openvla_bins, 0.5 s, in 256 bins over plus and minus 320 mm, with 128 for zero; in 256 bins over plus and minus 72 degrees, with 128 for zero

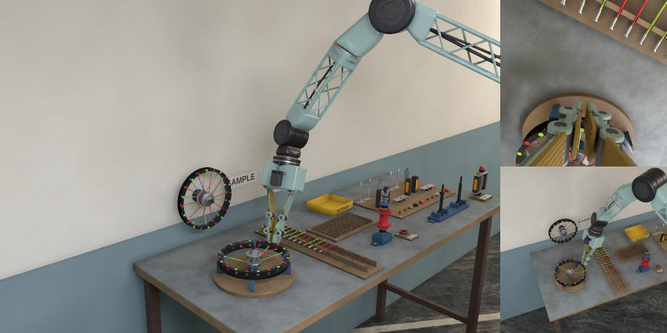R 73 231 1581, -17 98 -4, 87 13 -48, 5. Base. Camera 733, 0 -96 -28

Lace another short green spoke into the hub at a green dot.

127 128 127 128 128 128 30 128 128 128
